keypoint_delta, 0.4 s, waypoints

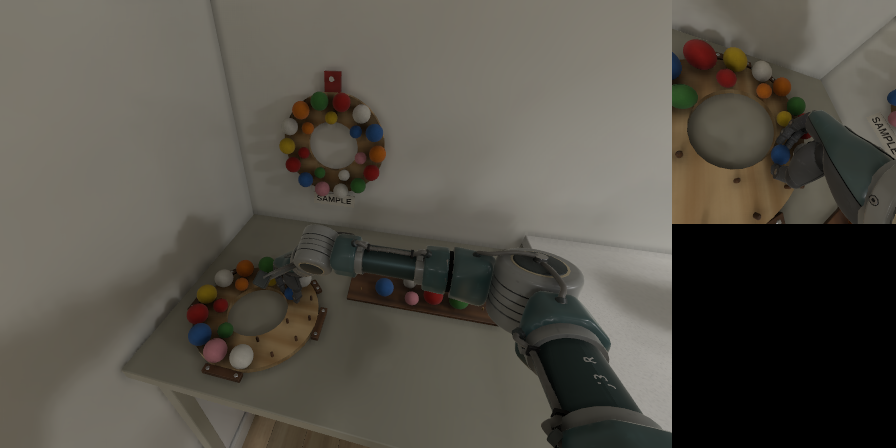R -108 527 459, 0 100 0, -60 -1 80, 30, tips 14 23 125, 24 68 125, 5 69 126, -10 43 56, -22 42 51. Base. Head -7 36. Camera 559, 0 58 81, 100 0 0

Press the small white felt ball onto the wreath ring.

R513448501504499489497499512t501494500i500506500m500506500r500497507l501497507 B500500500
